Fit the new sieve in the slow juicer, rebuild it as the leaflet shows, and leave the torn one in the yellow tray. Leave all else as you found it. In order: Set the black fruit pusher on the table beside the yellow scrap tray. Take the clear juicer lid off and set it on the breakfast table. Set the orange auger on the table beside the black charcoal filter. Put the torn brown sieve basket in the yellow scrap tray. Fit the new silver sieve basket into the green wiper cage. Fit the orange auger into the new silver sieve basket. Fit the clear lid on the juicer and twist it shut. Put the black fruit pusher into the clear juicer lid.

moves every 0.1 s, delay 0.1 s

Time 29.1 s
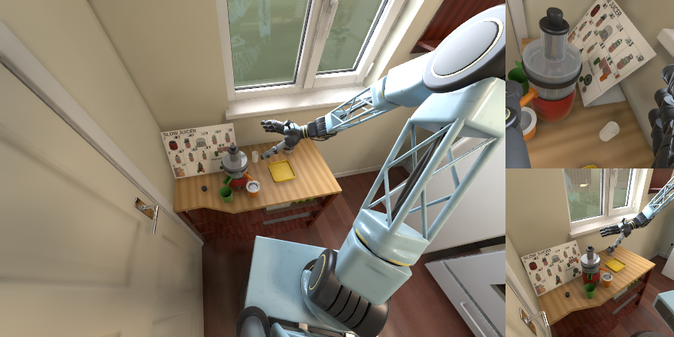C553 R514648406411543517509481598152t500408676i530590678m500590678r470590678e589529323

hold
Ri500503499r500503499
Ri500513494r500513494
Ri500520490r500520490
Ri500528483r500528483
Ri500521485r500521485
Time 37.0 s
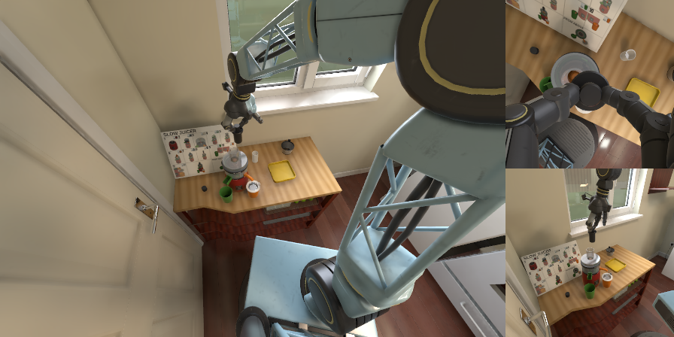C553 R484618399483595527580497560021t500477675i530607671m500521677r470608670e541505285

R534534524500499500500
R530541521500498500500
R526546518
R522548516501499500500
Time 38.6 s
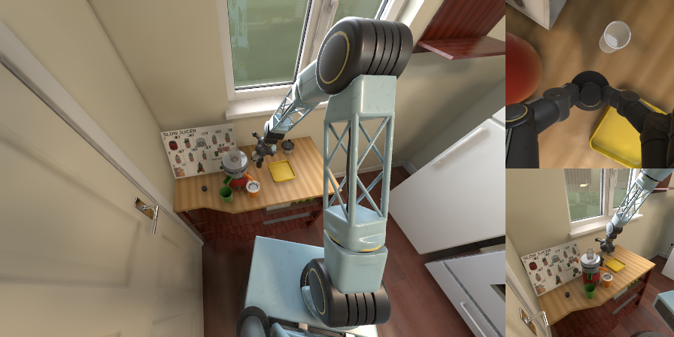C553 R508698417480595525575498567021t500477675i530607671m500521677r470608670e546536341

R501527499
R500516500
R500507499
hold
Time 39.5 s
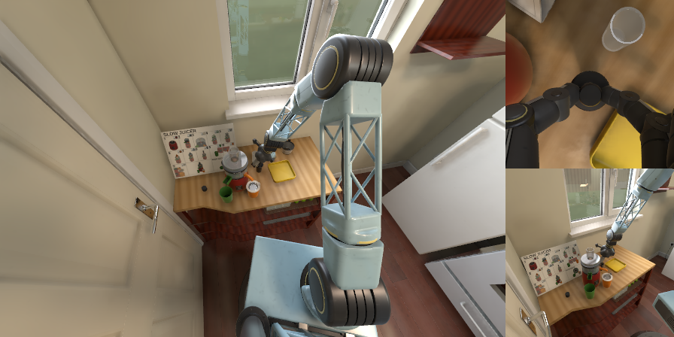C553 R508706417480594526575498567021t500477676i530607671m500522677r470608670e547541346

hold
Rt500499500
Rm500501500
Rt500495500i500501499m500504500r500501499
Rt500490500i500508494m500510500r500509494
Rt500489500i500511492m500514500r500512490
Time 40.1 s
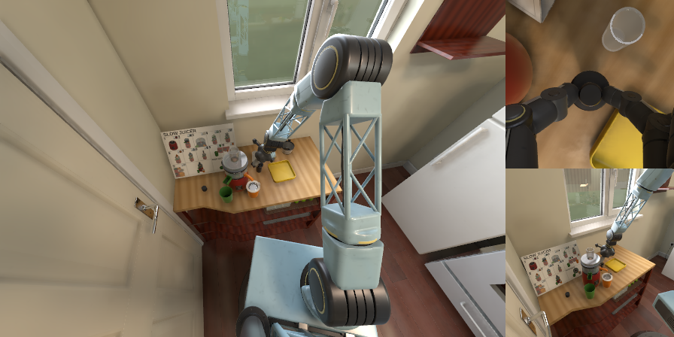C553 R508706417480594526575498567029t500473676i530606671m500525677r470608670e547541346

Ri500511492m500513500r500511491
Ri500514489m500504500r500509493
Rm500499501r500506495
Rm500497501r500504497
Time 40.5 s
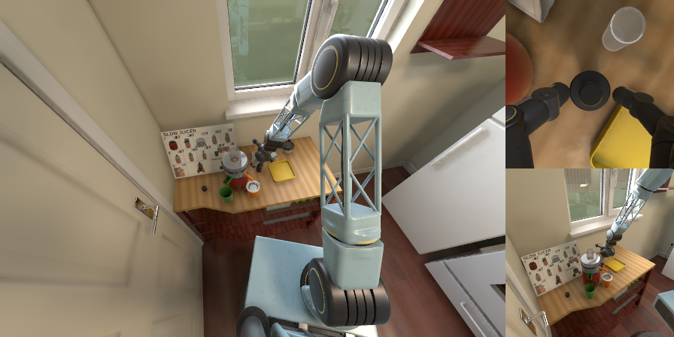C553 R508706417480594526575498567050t500464676i530620661m500537678r470622659e547541346

Ri500503497m500498500
Rr500503497
R501493499t500496500m500503500r500502498
R501481499t500493500m500507500
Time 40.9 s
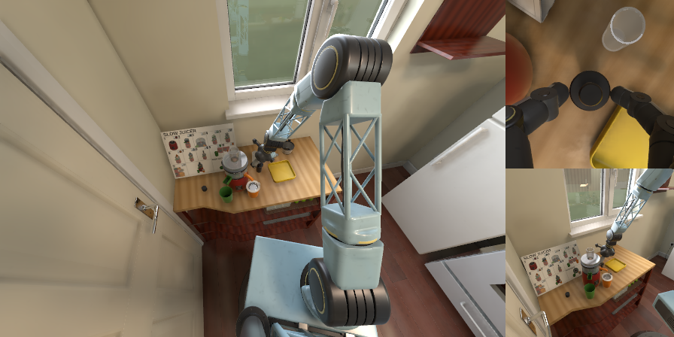C553 R508706417480594526575498567048t500463676i530624657m500535678r470623658e547541345

R502471492t500490500m500510500r500503497
R504467481t500488500m500511500r500503497
R505466468
R506463462m500505500
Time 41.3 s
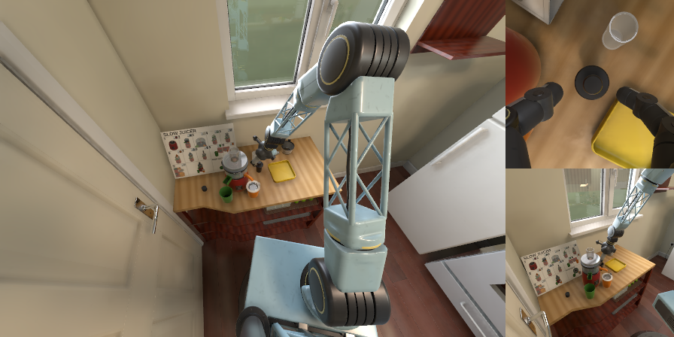C553 R509694412480594526575498566070t500453676i530624657m500546678r470623659e548530334

R505461458
R504461456e507466451
R503461456499500499500e503468448
R501462456498502499500
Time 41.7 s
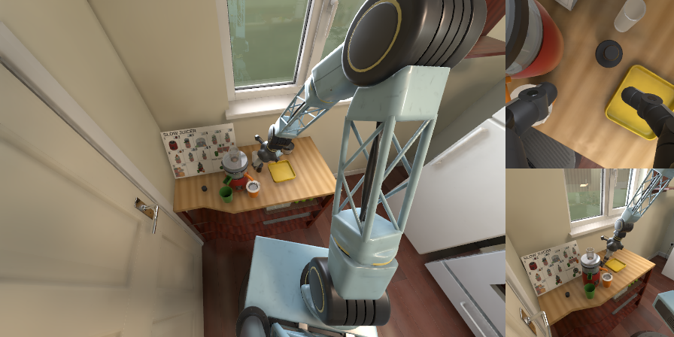C553 R511679395480594527575498566076t500449676i530624657m500549678r470623659e551517315

R498462455496505499500
R495463455494508498500
R493463455493510497500
R489463456493511497500
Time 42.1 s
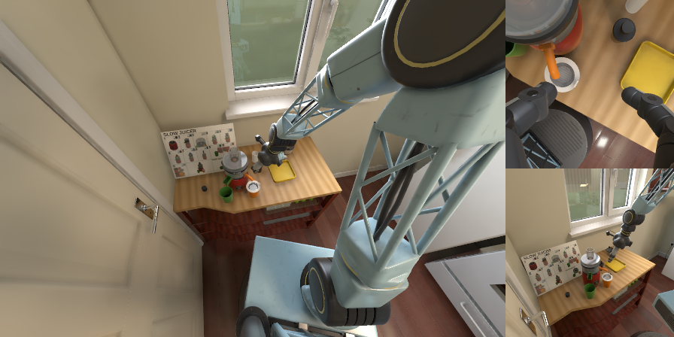C553 R510664377483596524580499560076t500449676i530624657m500549678r470623659e546506291

R484464457494511498500
R479465459494511498500
R470468467493511497500
R460471479493511497500
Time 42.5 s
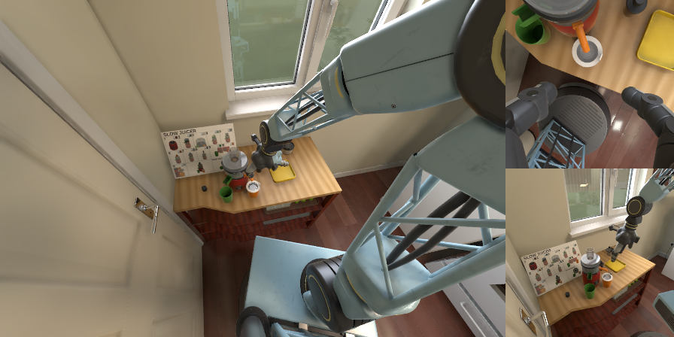C553 R504650360489598519589501547076t500449676i530624657m500549678r470622659e545502271

R454478499493511498500
R454486520493511498500
R459493539493511498500
R466498550493510498500
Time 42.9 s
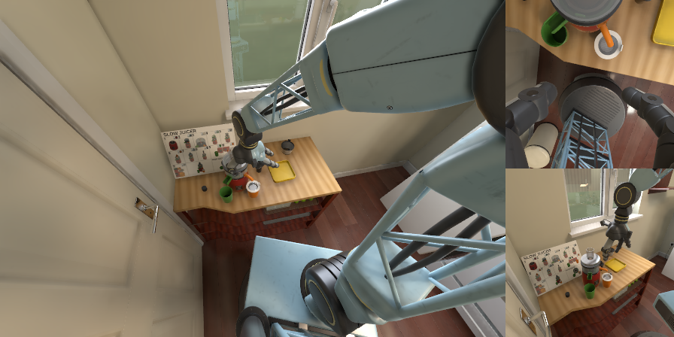C553 R487642361495599511595501532076t500449676i530624657m500549678r470622659e539504280

R474500553494510499500
R479500553495510499500
R485500546496509499500e485519544
R490500535497507499500
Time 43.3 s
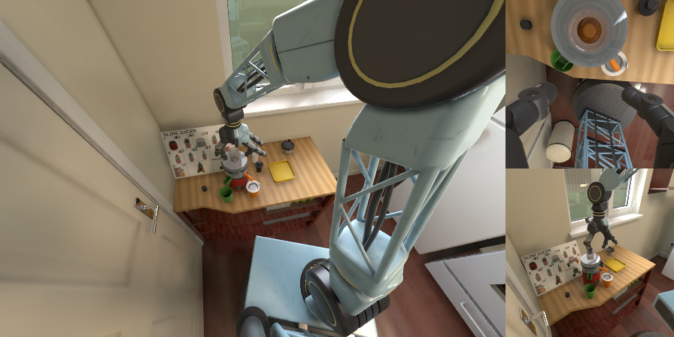C553 R477641382499600503598501518076t500449676i530624657m500549678r470622659e530512300

R494500525498505500500
R496500518499503500500
R497500512500502500500
hold
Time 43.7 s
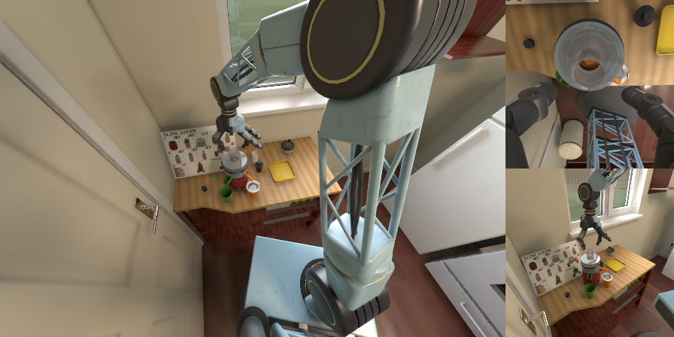C553 R474641392500600500599500512076t500449676i530624657m500549678r470622659e528515308

hold
hold
hold
R500509501t500502500m500498500r500502498
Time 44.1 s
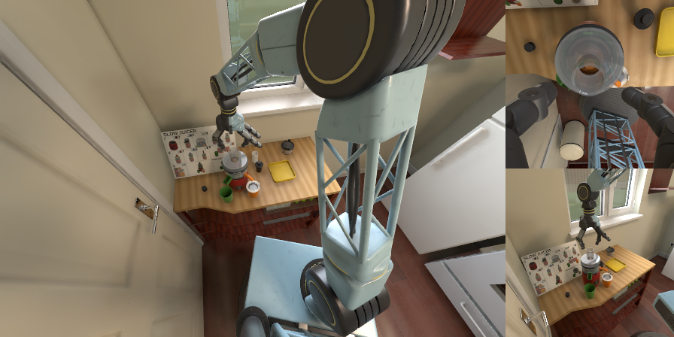C553 R474641392500600500599500511076t500449676i530624657m500549678r470622659e528515308

R500517500t500505500m500495500
R500523500
R500521500t500505500m500495500
R500519500t500505500m500495500
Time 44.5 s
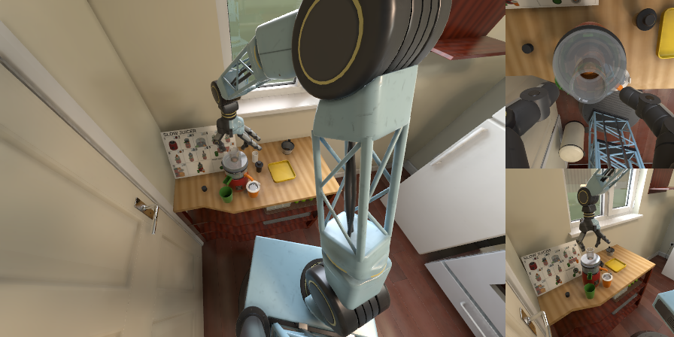C553 R474648392500600500599500511069t500453676i530624657m500545678r470621660e527517311

R500516500t500505500m500495500
R500510500t500505500m500495500
Rt500505500m500495500
Rt500505500m500495500
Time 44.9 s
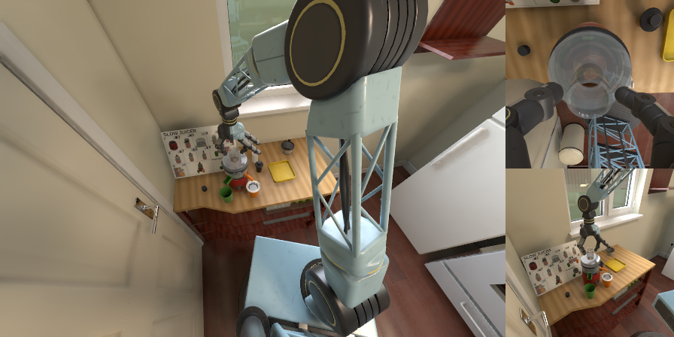C553 R474653392500600500599500511058t500458676i530624657m500539678r470621660e525519313

Rt500505500m500495500
Rt500505500m500495500
Rt500505500m500495500
Rt500501500m500499500
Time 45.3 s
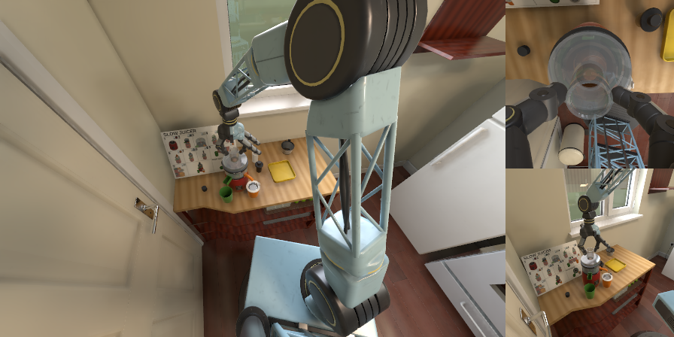C553 R474653392500600500599500511047t500463676i530624657m500534678r470621660e525519313

Rt500513497i500497503m500479494r500501499
Rt500527491i500493506m500460483r500498502
Rt500537485i500493506m500447472r500494505
Ri500492506r500492506
R500499500500498500500t500537485i500492506m500447473r500492506
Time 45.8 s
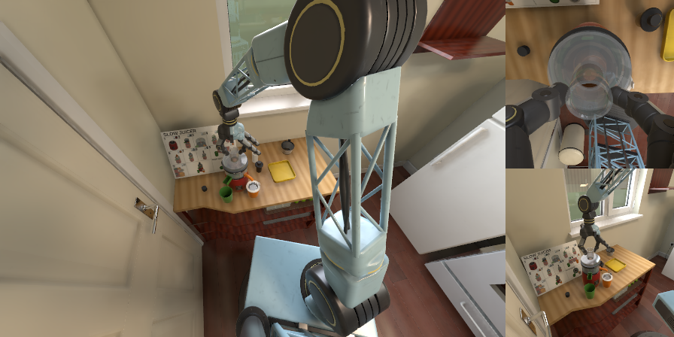C553 R474654392500600500599500511043t500465675i530618662m500531677r470618663e525519313

R501499500500494500500i500492506r500493505
R501499500500487500500i500492505r500493504
R501499500500479500500i500492505r500494504
R500499500500471500500i500492505r500495503
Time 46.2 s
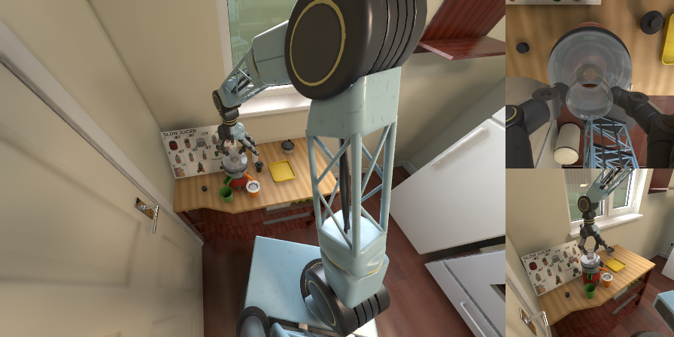C553 R474654393500600500598500521043t500465675i530608669m500531677r470607670e526519313

R500499500500463500500i500492505r500494503
R500499500500457501500r500497502
R500499500500453501500i500497501r500497502
R500500500500452501500i500499500r500497501
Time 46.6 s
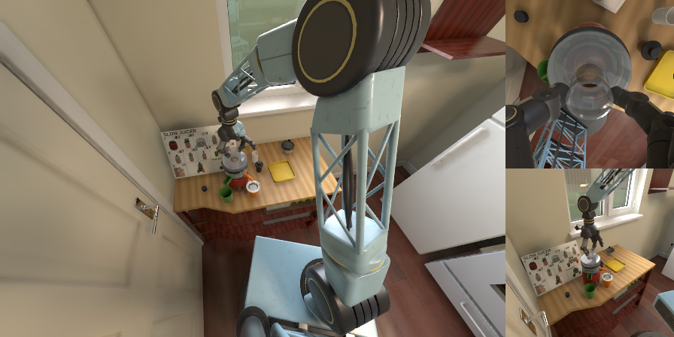C553 R474653393500600500574500567042t500466675i530600675m500532677r470603673e531519316

R500500500500452500500i500499500r500499500e517504510
R500500499500454501500i500497501r500499500
R500500500499457501500i500496501r500497501
R499500499499463501500
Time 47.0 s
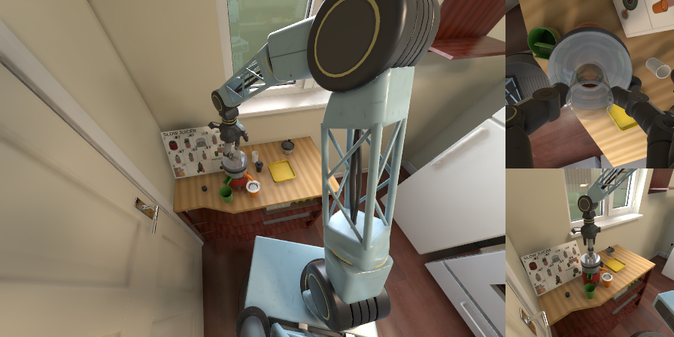C553 R474653393500600501518499598042t500466675i530597675m500532677r470600674e537520319

R499500499500469500500i500498501r500496502
R499499499500478500500
R499497499
R500496500
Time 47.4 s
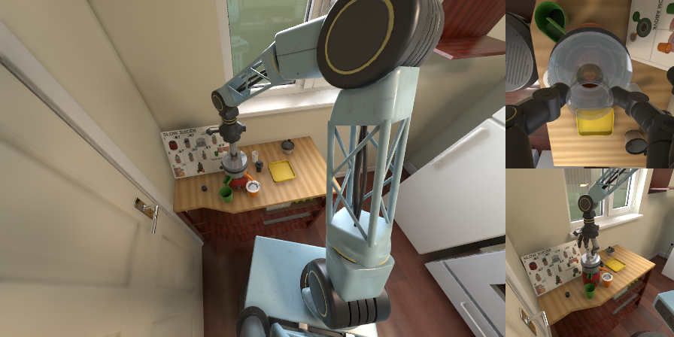C553 R474653393500600501479500598042t500466675i530595676m500532677r470596676e539521321

hold
hold
R500499500
hold
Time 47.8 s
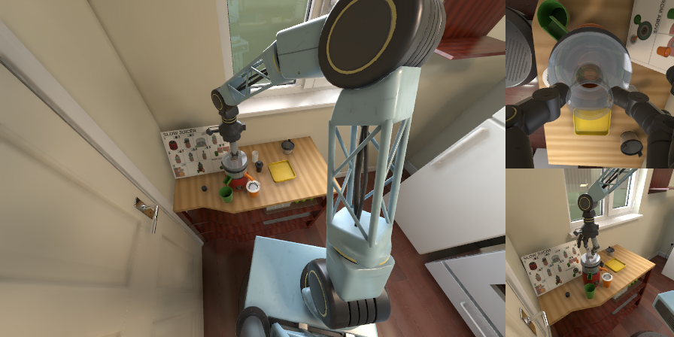C553 R474652392500600500479500598042t500466675i530594676m500532677r470596676e539521321

hold
hold
R500489500
R500479500
R500472500
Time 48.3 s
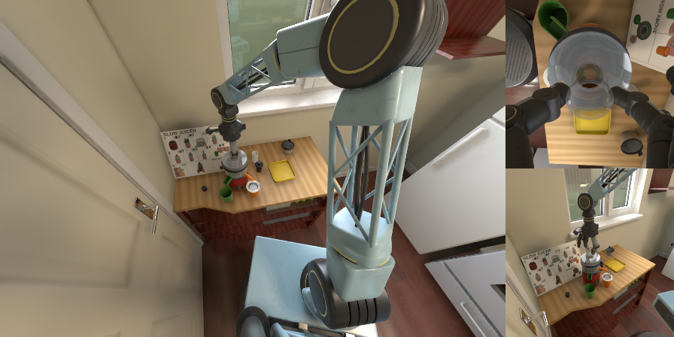C553 R474648392500600500479500598042t500466675i530594676m500532677r470596676e540520319

R501475500
R500484500
hold
hold
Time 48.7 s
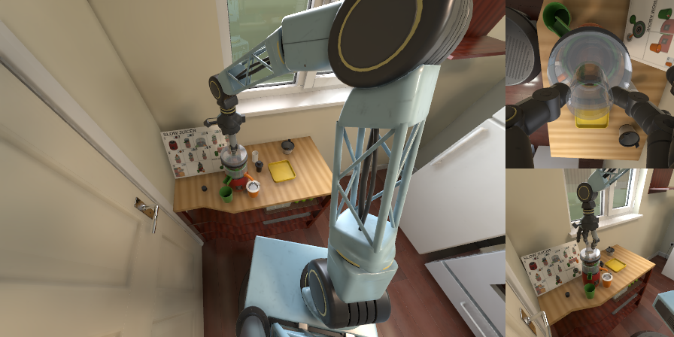C553 R474641392500600500480500598042t500466675i530594676m500532677r470596676e541518316

hold
hold
R512494502
R525489505500502500500
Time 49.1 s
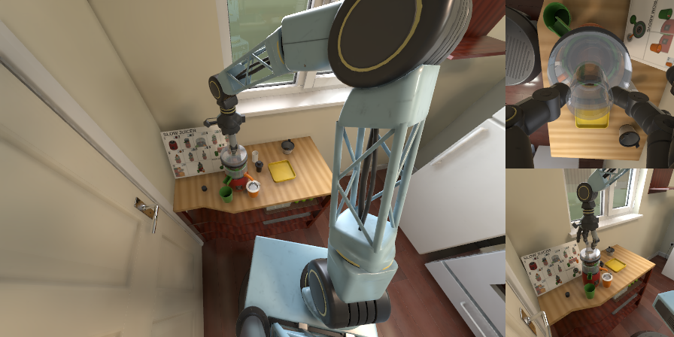C553 R475641392500600500479500598042t500466675i530594676m500532677r470596676e541517315

R542490508500504500500
R552497509500505500500
R558505510500505500500
R559507511500505500500
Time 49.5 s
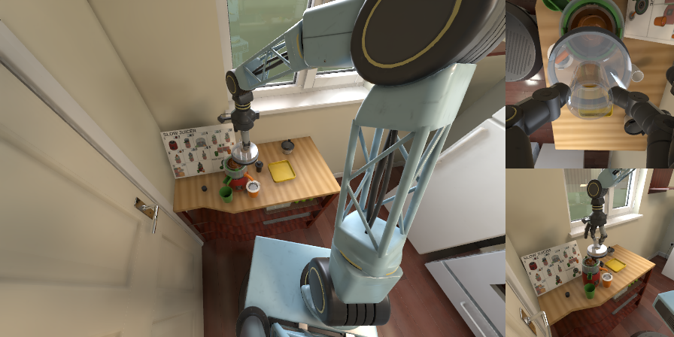C553 R494639396500600500485500599042t500466675i530594676m500532677r470596676e548514311

R558509510500505500500
R557512511500505500500
R558515510500505499500e521501503
R558515510500505499500e521503505
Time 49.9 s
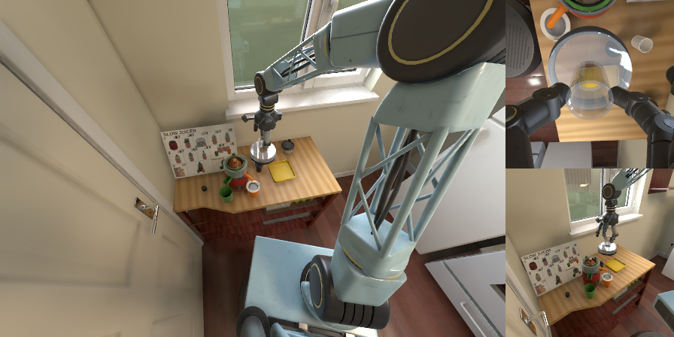C553 R517644400500600500492500600042t500466675i530594676m500532677r470596676e556514310

R557516510500505500500
R556518510500505500500
R555520510500505500500
R555522510500505499500
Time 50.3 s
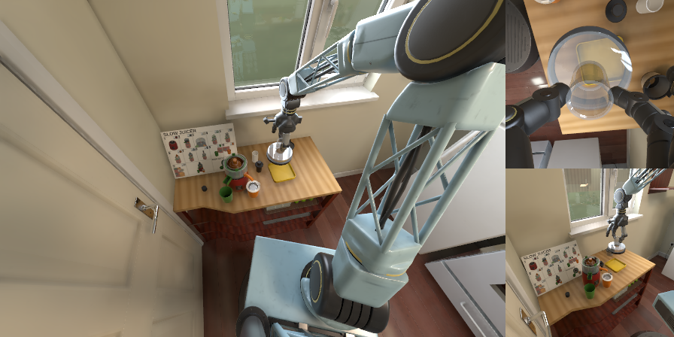C553 R540651404500600500499500600042t500466675i530594676m500532677r470596676e564516313

R554524510500505499500
R553525510500505500500
R552527509500504500500
R551529509501505500500
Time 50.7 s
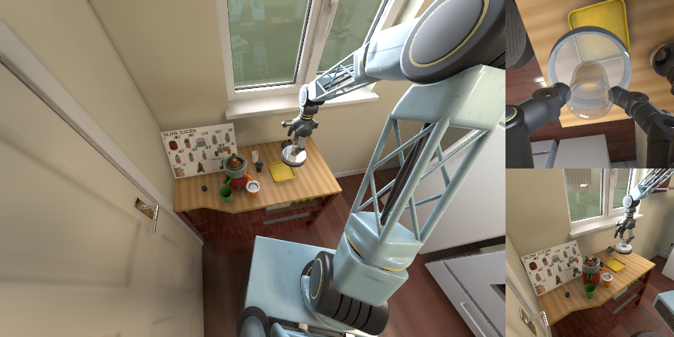C553 R561662408500600499506501600042t500466675i530594676m500532677r470596676e572521319

R549532508501505499500
R547535508501505499500
R544539508500505499500
R540543508500505500500
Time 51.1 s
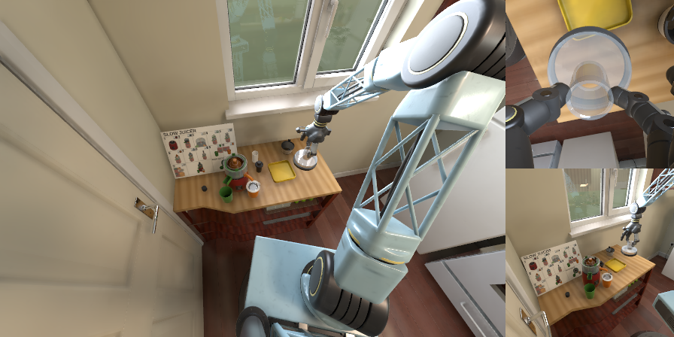C553 R580676412500600500513500599042t500466675i530594676m500532677r470596676e581529327

R534547506501505500500
R527549505501505500500e520529524
R516547502501504499500e515527523
R509542501500503499500e509524521
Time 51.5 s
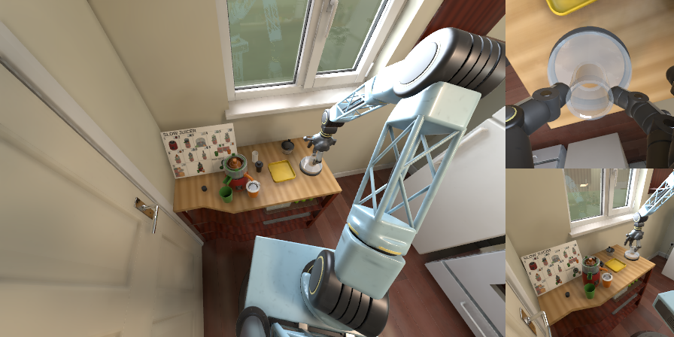C553 R592695414500600499519501598042t500466675i530594676m500532677r470596676e589540337

R503529500e502516515
R500518500e500510509
R499507500501500500500e499503504
hold
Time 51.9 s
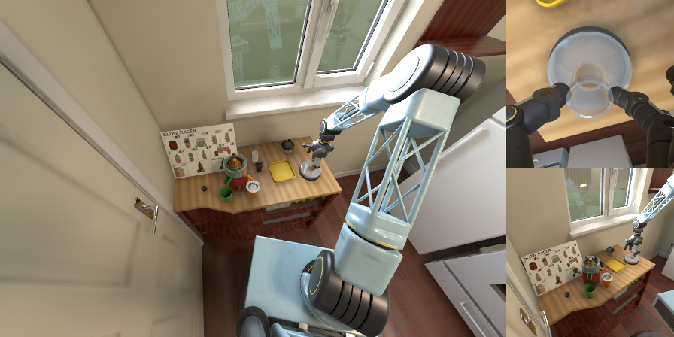C553 R593704414500600499520501598042t500466675i530594676m500532677r470596676e590546342

R500500500
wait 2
R500499500t500519494m500471490
Rt500499500m500499500
Rm500500501
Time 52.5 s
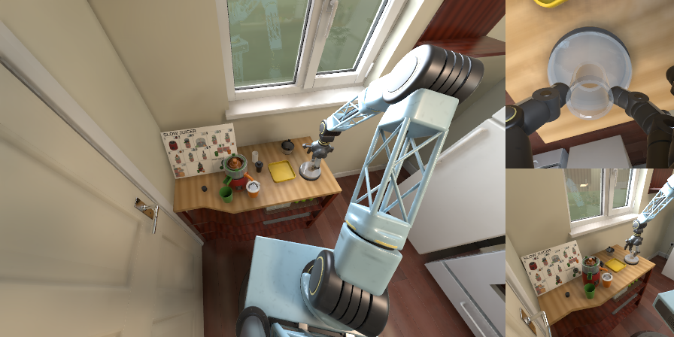C553 R593705414500600500520500598044t500465675i530594676m500533678r470596676e590546342

Rm500500499
R500499500t500501500m500500499
Rt500500499
Rt500496500i500502499m500504500r500502499
Rt500491500i500515492m500509500r500515492
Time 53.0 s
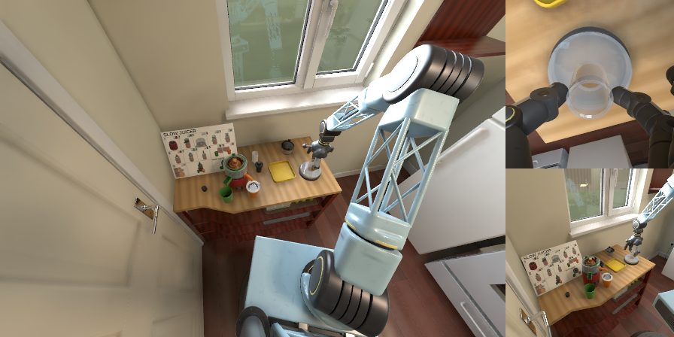C553 R593704414500600500520500598049t500462675i530594676m500535678r470596676e590545342

Rt500487500i500520489m500512500r500517490
Ri500520488m500510500r500516490
Rt500494500i500516489r500514490
Ri500511491r500512490
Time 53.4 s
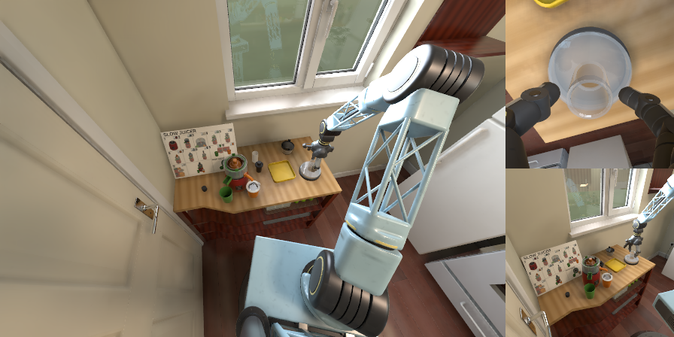C553 R593704414500600500520500598072t500451675i530617663m500547678r470616665e590545342

R500493500t500505500i500507494m500496500r500509492
R500481500t500509500m500492500
R496467499501501501500t500511500i500502498m500489500
R488459497501503502500t500508499i500498501m500487498r500499501
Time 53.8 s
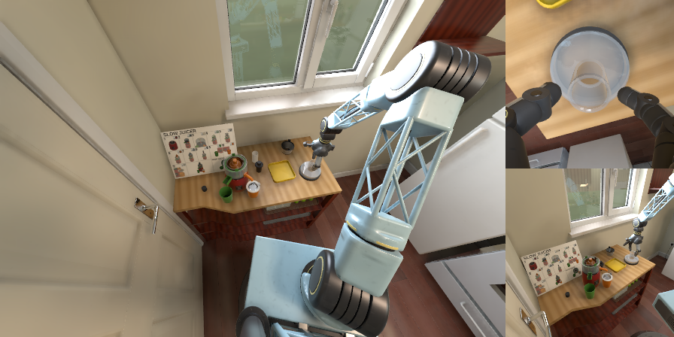C553 R592698414500600500521500598059t500458676i530624657m500540678r470624657e589541338

R476458495501504502500t500500501i500501499m500500501r500501500
R464463493501505503500t500501501i500501499m500501501
R454469492502506504500t500503500i500501499m500496500
R450474490502506504500t500517496i500495504m500473493r500495504
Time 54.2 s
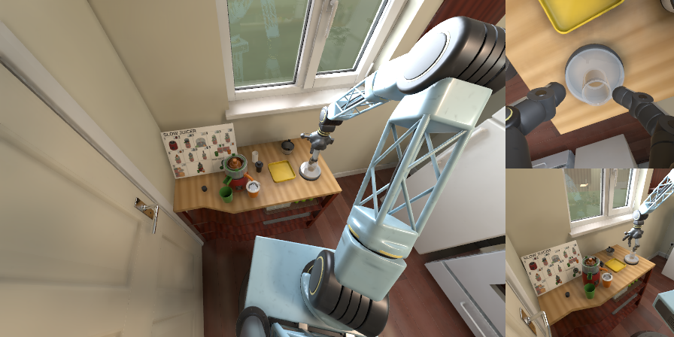C553 R579683412496600503528498596053t500460676i530624657m500536678r470625657e583531329

R448477490502506504500t500501500i500501500m500499500r500499500
R448480489501506504500t500499501r500501499
R448482489501506504500m500513503
R447483489501506504500
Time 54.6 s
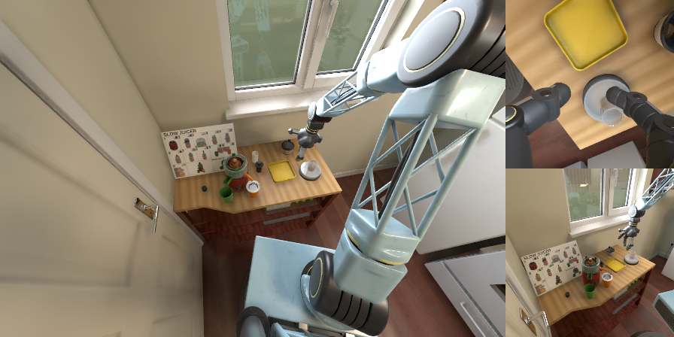C553 R558674407492599506536497593046t500464676i530625657m500533678r470625657e573523323

R446484490502506504500
R446485489502506504500t500499500
R446485489502506504500e482490486
R445486489502506504500
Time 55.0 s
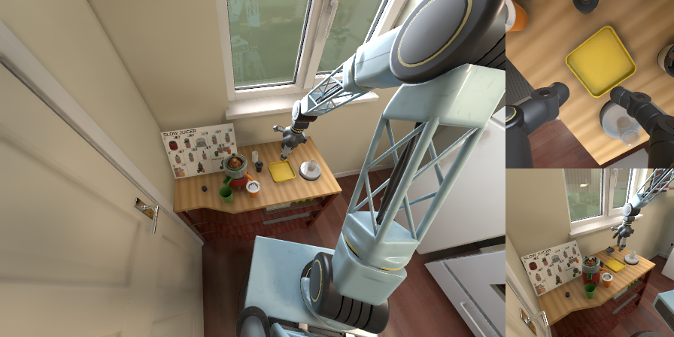C553 R536668403487599510544496590048t500463676i530625657m500535678r470625657e564518317

R446487490502506504500
R445488489502506504500
R445489489502506504500
R445490489502506504500
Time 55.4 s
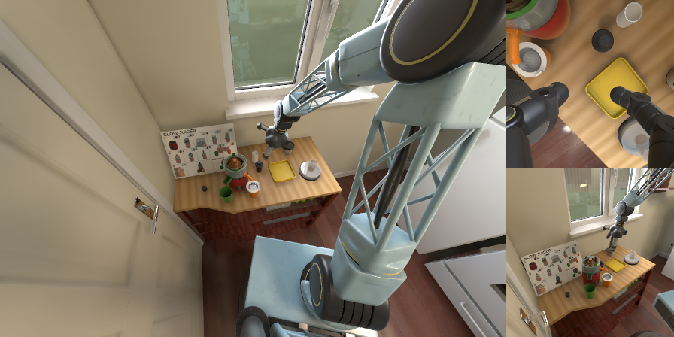C553 R514663399483598515552496585048t500463676i530625657m500535678r470625657e555515312

R445491489502506504500
R445492489502506505500
R445493489502506505500
R446494489502506504500
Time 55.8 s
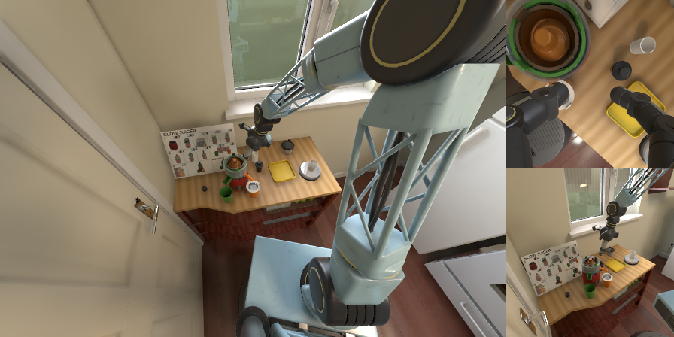C553 R492659395479596519559497580048t500463676i530625657m500535678r470625657e546513309

R451497490502505503500
R461501492501504503500
R476503495501503502500
R490502498
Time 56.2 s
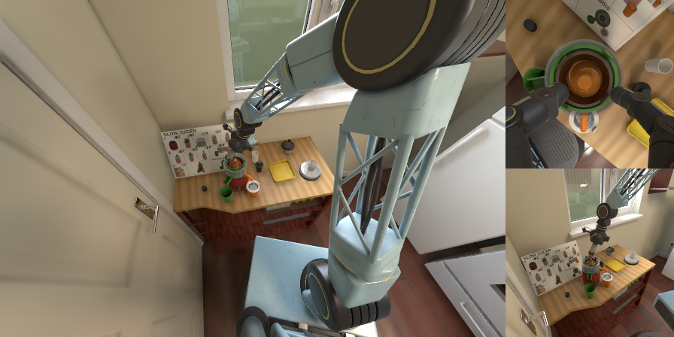C553 R475659392477595522564498576048t500463676i530625657m500535678r470625657e537514307

hold
hold
hold
hold
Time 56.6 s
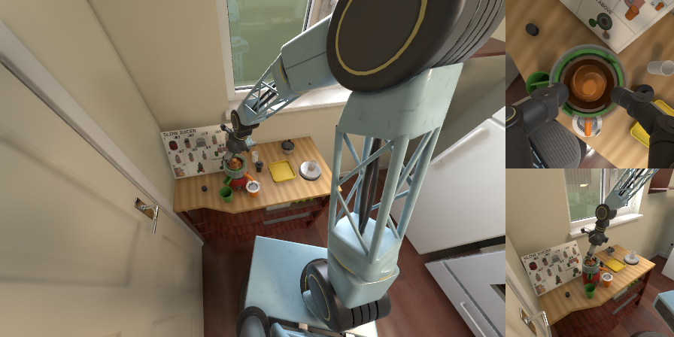C553 R475659392477595523565497576048t500463676i530625657m500535678r470625657e537514307

R500511501t500502500m500499500
R500522502t500505500m500495500
R500528502t500505500
R500523501500500501500t500505500m500496500
